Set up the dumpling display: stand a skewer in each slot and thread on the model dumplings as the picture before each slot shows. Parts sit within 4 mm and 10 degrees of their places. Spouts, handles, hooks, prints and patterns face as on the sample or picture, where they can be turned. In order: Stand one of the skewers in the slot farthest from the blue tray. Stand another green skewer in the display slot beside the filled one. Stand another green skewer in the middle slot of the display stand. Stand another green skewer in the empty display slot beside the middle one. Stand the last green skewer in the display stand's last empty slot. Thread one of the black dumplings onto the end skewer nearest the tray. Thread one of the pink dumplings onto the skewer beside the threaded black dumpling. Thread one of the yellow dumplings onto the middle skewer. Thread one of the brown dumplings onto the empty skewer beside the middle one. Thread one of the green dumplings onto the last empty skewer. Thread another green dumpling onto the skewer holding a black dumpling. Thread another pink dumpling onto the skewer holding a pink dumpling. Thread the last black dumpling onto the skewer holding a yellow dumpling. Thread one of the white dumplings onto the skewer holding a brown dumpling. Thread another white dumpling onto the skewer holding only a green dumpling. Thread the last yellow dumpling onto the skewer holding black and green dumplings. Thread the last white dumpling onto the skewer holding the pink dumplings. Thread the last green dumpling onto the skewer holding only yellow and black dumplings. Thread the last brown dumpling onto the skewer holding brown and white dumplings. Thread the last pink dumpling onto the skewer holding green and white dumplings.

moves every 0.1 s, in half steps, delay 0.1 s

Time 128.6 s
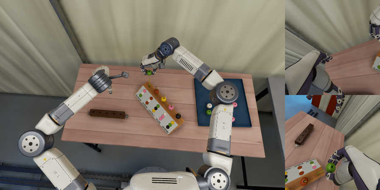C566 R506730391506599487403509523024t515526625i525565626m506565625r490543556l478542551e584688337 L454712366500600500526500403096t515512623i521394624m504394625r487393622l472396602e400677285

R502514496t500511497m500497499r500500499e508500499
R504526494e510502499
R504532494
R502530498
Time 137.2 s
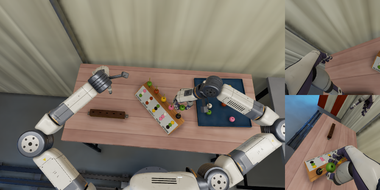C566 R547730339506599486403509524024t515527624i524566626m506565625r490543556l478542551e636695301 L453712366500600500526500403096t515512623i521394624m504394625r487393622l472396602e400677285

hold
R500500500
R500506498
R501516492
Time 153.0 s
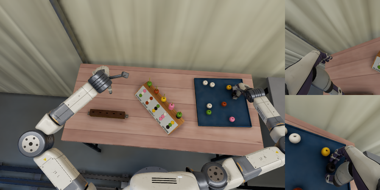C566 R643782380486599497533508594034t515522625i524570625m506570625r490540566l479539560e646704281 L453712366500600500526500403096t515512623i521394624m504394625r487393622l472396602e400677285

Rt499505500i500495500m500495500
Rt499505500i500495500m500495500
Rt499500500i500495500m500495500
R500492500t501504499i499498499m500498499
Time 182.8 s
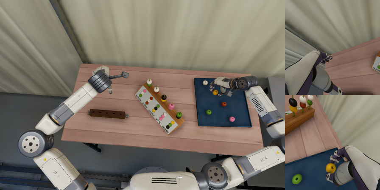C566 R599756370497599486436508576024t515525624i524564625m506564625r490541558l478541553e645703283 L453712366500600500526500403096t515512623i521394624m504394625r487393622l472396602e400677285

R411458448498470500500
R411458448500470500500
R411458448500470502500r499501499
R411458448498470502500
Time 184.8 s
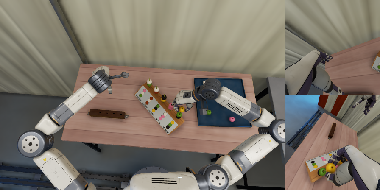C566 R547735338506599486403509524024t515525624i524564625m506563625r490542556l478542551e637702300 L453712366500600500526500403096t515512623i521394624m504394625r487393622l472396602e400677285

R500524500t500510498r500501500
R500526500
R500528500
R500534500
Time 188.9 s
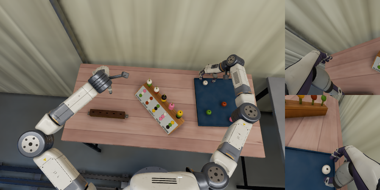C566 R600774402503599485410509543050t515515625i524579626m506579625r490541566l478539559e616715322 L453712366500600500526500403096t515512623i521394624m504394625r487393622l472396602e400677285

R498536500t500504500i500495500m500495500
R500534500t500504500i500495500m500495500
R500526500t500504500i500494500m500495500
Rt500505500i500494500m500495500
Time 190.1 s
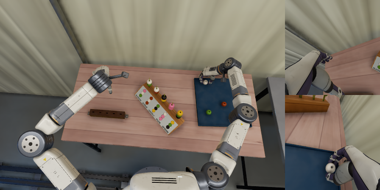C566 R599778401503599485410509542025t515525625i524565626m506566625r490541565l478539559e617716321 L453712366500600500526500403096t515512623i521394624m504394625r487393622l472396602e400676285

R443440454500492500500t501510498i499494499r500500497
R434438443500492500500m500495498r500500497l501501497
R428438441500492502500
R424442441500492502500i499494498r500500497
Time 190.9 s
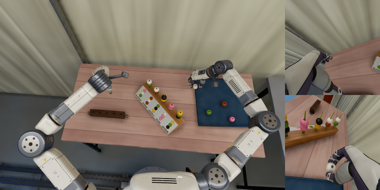C566 R570754379505599486406509532024t515526625i524565626m506566625r490541558l479540553e631706309 L453712366500600500526500403096t515512623i521394624m504394625r487393622l472396602e400677285

R424446439500494500500
R424446439500494500500
R424448439498494500500r499501499l500501499
R424448439498494502500
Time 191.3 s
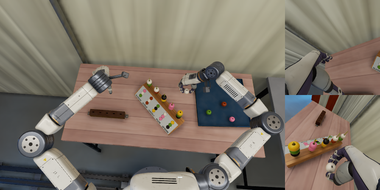C566 R554742366505599487404509528024t515526625i524565626m506566625r490542557l478541551e630704310 L453712366500600500526500403096t515512623i521394624m504394625r487393622l472396602e400677285

R426450443498494502500
R433454447500494500500e483480519
R449464458500496500500
R466476472
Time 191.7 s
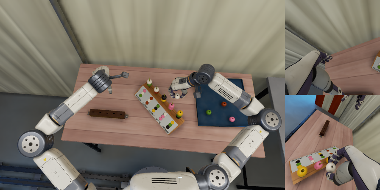C566 R540732354506599487403509524024t515526625i524565626m506566625r489543556l478542551e627700313 L453712366500600500526500403096t515512623i521394624m504394625r487393622l472396602e400676285

R483488487
hold
hold
R500500500500498500500
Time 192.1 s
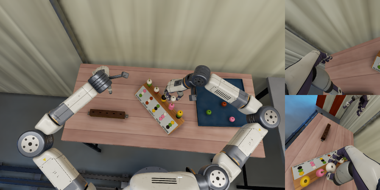C566 R537730352505599486403509524024t515526625i524565626m506566625r489543556l478542551e626700314 L453712366500600500526500403096t515512623i521394624m504394625r487393622l472396602e400676285

hold
hold
R504512498
R508524497
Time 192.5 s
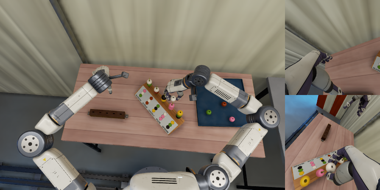C566 R536730352506599486403509523024t515526625i524565626m506566625r489543556l478542551e626700314 L453712366500600500526500403096t515512623i521394624m504394625r487393622l472396602e400676285

R508530497
R504528498
R502526500
R500524500
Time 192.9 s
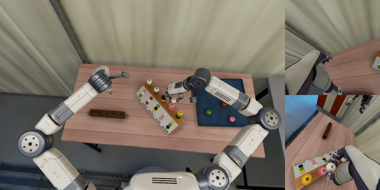C566 R538736351506599486403509523024t515526625i524565626m506566625r489543556l478542551e627702313 L453712366500600500526500403096t515512623i521394624m504394625r487393622l472396602e400676285

R500524500
R500526500
R498534498
R494542496
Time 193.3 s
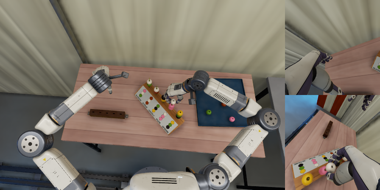C566 R538742351506599486403509523024t515526625i524565626m506566625r489543556l478542551e628704312 L453712366500600500526500403096t515512623i521394624m504394625r487393622l472396602e400676285

R496538498
R498528500
R500514500
hold
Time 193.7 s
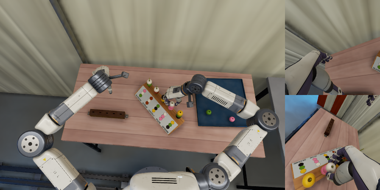C566 R537749351506599486403509523024t515526625i524565626m506566625r489543556l478542551e628706312 L453712366500600500526500403096t515512623i521394624m504394625r487393622l472396602e400676285

hold
hold
R500500502500502500500t501505499i500497499m500498499
R500500500500506500500t499500500i500499500m500499500
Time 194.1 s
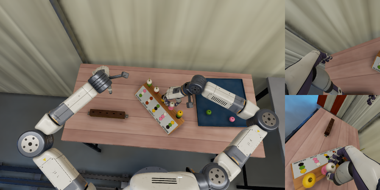C566 R537749351506599486403509524025t515526625i524565625m506566625r489543556l478542551e628706312 L453712366500600500526500403096t515512623i521394624m504394625r487393622l472396602e400676285

R500500500500506500500t500498500i500502500m500502500
R500496500500506500500t500496500i500504500m500504500
R500482500t501491500i500512500m500511500r500499502l500499501
R502466502500506500500t501487500i499515500m500515500r500499504l501497503e502482500
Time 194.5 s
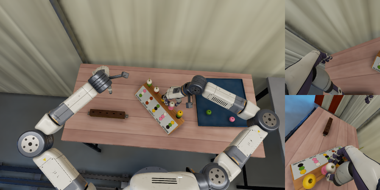C566 R537747351505599486404509528034t515522625i524570626m506570625r489542556l478542551e628705312 L453712366500600500526500403096t515512623i521394624m504394625r487393622l472396602e400676285

R509458515500514500500t500490500m500511500l500499504
R520458527500524500500t500495500r500499507l500499503
R544474535500528500500i500501500r500499505l500501504
R568498533500528500500r500499505l501499505
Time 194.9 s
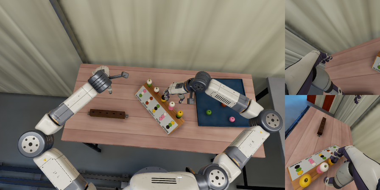C566 R541740355503599486409509541055t515512625i523581626m506581625r490541563l478540555e630702310 L453712366500600500526500403096t515512623i521394624m504394625r487393622l472396602e400677285

R589522522500526500500
R600540511500522500500
R600550501500518500500
R597556492500516500500
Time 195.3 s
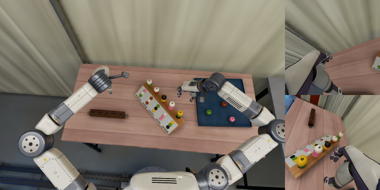C566 R561747358500599485417508556054t515512625i524581626m506581625r490540566l479539559e639704296 L453712366500600500526500403096t515512623i521394624m504394625r487393622l472396602e400677285

R593560486500514500500
R591562484500512500500
R591562482500512498500
R590564480500512498500
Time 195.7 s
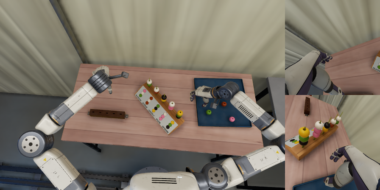C566 R580759355499599485423509563054t515512625i524581626m506581625r490540566l479539559e646703281 L453712366500600500526500403096t515512623i521394624m504394625r487393622l472396602e400677285

R584562480500510500500
R577558481500508500500
R557544486500506500500
R539530489500504500500
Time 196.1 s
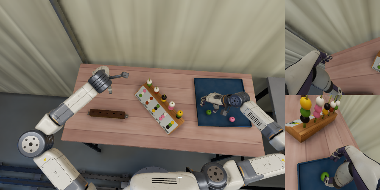C566 R596771351498599485427508568054t515512625i524581626m506581625r490540566l479539559e648701272 L453712366500600500526500403096t515512623i521394624m504394625r487393622l472396602e400677285

R518516493
hold
hold
hold
R500510502t500505500i500495500m500495500
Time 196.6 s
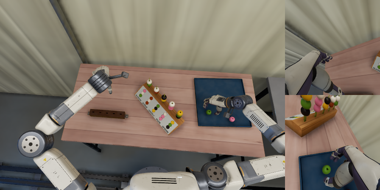C566 R598773350498599485428509568054t515512625i524581626m506581625r490540566l479539559e649700271 L453712366500600500526500403096t515512623i521394624m504394625r487393622l472396602e400677285

R500522502
R498534500i500495500m500495500
R498538500t500504500i500495500m500495500
R498534500t500505500i500494500m500495500
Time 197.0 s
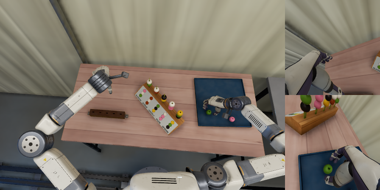C566 R598779350498599485428509568044t515517625i524575626m506575625r490540566l479539559e648701273 L453712366500600500526500403096t515512623i521394624m504394625r487393622l472396602e400677285

R500526500i500494500m500495500
Rt500505500i500494500m500495500
R500504500t500505500i500494500m500495500
Rt500506500i500494500m500495500
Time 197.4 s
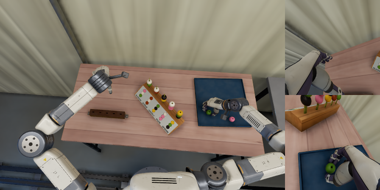C566 R598782350498599485428509568031t515523625i524568626m506569625r490540566l479539559e648701274 L453712366500600500526500403096t515512623i521394624m504394625r487393622l472396602e400677285

Rt500506500i500494500m500495500
R500498500t500501500i500499500m500495500
R500486500m500495500
R496470502500496500500m500497500
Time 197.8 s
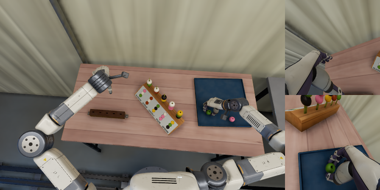C566 R598781350498599485428509568026t515524625i524566626m506564626r490540566l479539559e648701273 L453712366500600500526500403096t515512623i521394624m504394625r487393622l472396602e400677285

R478454505500490500500t500509498i500494499m500499499
R457446507500484500500t500513497i499493498m500498498r500500497l500500498
R435440512500482500500t500510498i499495499m500499499l501500497
R423438517500482500500t501509498i499495499m500498499
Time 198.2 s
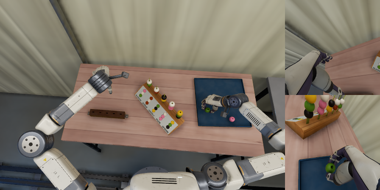C566 R590771352499599485421508561024t514525625i524565626m506564625r490540564l479539558e647702276 L453712366500600500526500403096t515512623i521394624m504394625r487393622l472396602e400677285

R415440518500482500500m500497499r500500497l501501497
R413442518500482500500i499494499
R411444516500484500500t502509498r500500497l500501498e475504567
R411444516500484500500i499493498r500501498l500501498e469498570 Le498506502
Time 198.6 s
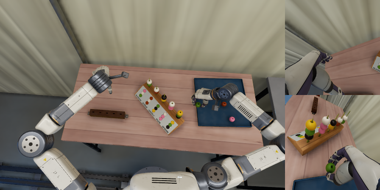C566 R572758356501599485414509551024t514526625i524565626m506564625r490540561l479540555e643704288 L453712366500600500526500403096t515512623i521394624m504394625r487393622l472396602e400676285

R411444518500484500500r500501498
R409444518500484500500r500501498
R411446518500484500500t502510498r500501498l500500499
R411448518500484500500
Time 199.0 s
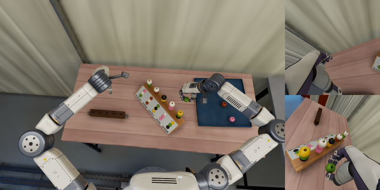C566 R553747359503599486409509540024t514526625i524565626m506564625r490541559l479541553e635704304 L453712366500600500526500403096t515512623i521394624m504394625r487393622l472396602e400677285

R411446518500484502500m500496499
R411446518500484502500r500501499l500501499
R415450516500486500500e436480562
R423454515500486500500t502511498i499493498r500501499e438476554
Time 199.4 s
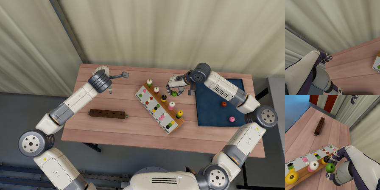C566 R535736363505599486405509530024t515525625i524565626m506564625r490542557l478541552e622701319 L453712366500600500526500403096t515512623i521394624m504394625r487393622l472396602e400677285

R443464510500488500500
R461478507500492500500
R482490503r500500499
Rl500500499
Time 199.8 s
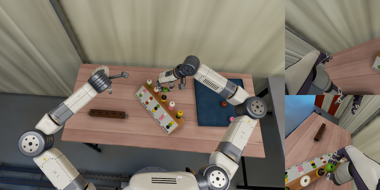C566 R526730365506599486403509524024t515525625i524565626m506564625r490543557l478542552e614698325 L453712366500600500526500403096t515512623i521394624m504394625r487393622l472396602e400677285

hold
hold
R504512498
R506524498
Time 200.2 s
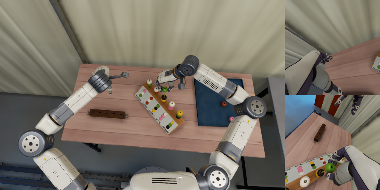C566 R526731365506599486403509524024t515525625i524565626m506564625r490543556l478542551e614699324 L453712366500600500526500403096t515512623i521394624m504394625r487393622l472396602e400677285

R506530498
R504528498
R502524500
R500524500
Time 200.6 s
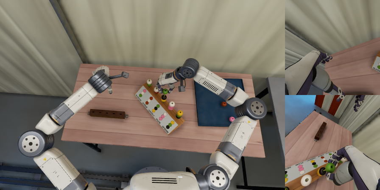C566 R527737364505599486403509524024t515525625i524565626m506564625r490543556l478542551e615701324 L453712366500600500526500403096t515512623i521394624m504394625r487393622l472396602e400677285

R500526500
R500528500
R498534498
R498540498
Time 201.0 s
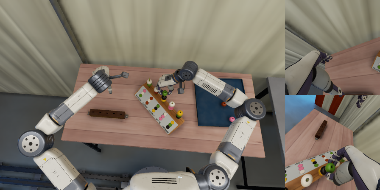C566 R527743364506599486403509524024t515525625i524565626m506564625r490543556l478542551e616704323 L453712366500600500526500403096t515512623i521394624m504394625r487393622l472396602e400677285

R498536498
R498528500
R498514500
hold
